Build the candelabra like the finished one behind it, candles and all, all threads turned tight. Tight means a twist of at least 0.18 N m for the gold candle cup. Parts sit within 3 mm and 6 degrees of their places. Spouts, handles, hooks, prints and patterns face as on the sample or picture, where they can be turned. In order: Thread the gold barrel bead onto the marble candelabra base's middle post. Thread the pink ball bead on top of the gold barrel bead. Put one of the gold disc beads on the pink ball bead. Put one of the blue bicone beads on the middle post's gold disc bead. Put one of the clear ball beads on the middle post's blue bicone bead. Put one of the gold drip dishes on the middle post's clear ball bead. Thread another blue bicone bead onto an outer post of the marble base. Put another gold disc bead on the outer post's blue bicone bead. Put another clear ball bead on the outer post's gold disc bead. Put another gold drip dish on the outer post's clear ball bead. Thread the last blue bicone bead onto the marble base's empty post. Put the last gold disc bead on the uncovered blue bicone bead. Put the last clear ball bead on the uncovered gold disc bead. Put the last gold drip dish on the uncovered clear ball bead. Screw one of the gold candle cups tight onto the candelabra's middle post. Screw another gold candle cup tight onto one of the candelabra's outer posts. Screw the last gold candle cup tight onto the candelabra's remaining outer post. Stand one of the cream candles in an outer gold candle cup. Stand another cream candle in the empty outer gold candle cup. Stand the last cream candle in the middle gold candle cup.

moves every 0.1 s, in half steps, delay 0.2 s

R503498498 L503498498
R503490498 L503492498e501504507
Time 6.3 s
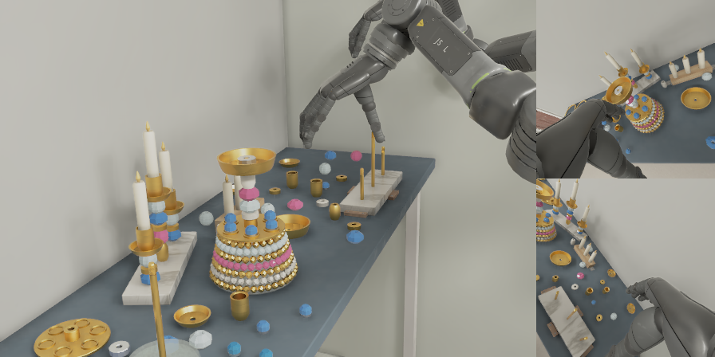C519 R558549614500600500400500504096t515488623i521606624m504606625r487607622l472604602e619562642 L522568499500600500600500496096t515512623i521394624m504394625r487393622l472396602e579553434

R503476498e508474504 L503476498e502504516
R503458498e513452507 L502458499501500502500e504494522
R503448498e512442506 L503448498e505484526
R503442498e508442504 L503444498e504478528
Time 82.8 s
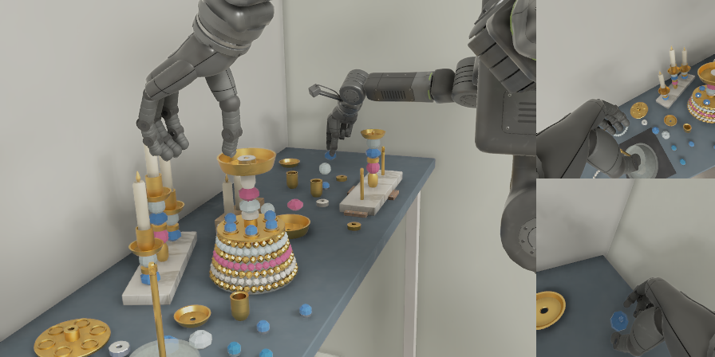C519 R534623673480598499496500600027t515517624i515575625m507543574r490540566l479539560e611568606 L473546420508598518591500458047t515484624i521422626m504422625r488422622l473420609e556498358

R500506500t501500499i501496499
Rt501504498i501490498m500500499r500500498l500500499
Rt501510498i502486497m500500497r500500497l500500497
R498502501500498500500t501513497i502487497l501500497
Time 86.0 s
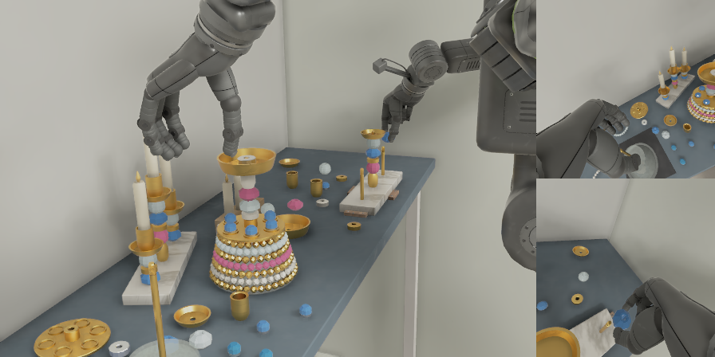C519 R564600620480598498487500599017t515524624i515567625m507544563r490542556l478542551e656546603 L474546420508598518591500458047t515484624i521422626m504422625r488422622l473420609e556498358

hold
R498500501
R496502501
hold
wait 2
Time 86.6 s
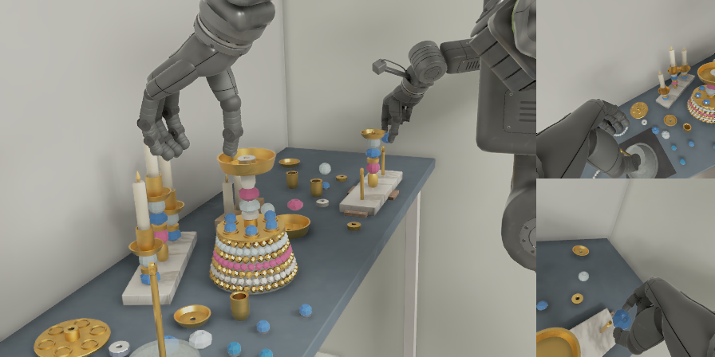C519 R564600620480598497487500599017t515524624i515567625m507544563r490542556l478542551e655546604 L474546420508598518591500458047t515484624i521422626m504422625r488422622l473420609e556498358

hold
R487500493
R478502484e471474525
R481506489e478478520
R490510497e489492509
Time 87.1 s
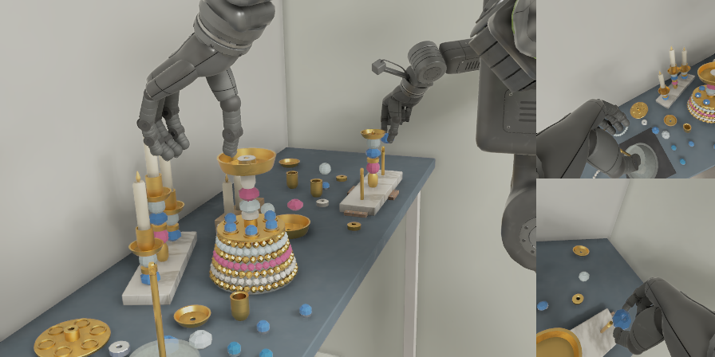C519 R563600620480598497487500599017t515524624i515567625m507544563r490542556l478542551e654545605 L474546420508598518591500458047t515484624i521422626m504422625r488422622l473420609e556498358

R497512500e498502501
R498510501e500502500
R498506501
R497502500
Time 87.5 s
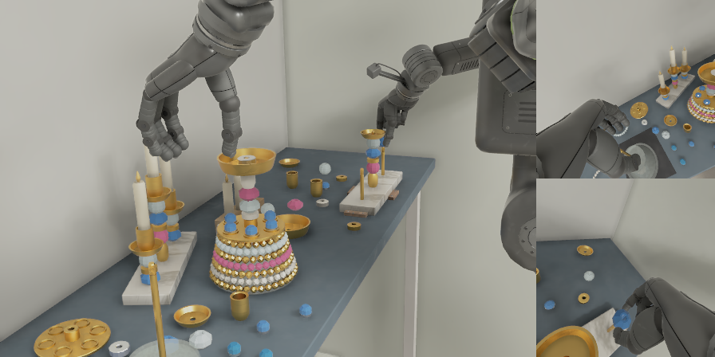C519 R561602618481598498487500599017t515524624i515567625m507544563r490542556l478542551e651542607 L473546420508598518591500458047t515484624i521422626m504422625r488422622l473420609e556498358

hold
hold
hold
hold
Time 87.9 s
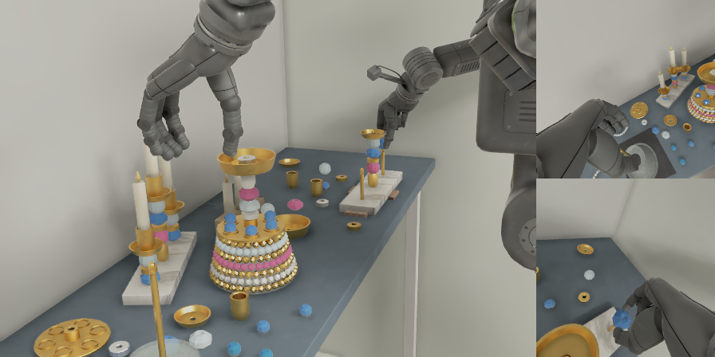C519 R561603618480598497487500599017t515524624i515567625m507545563r490542556l478542551e650542607 L474546420508598518591500458047t515484624i521422626m504422625r488422622l473420609e556498358

R498522501
R498544501
R498558501
R498560501
R498556501
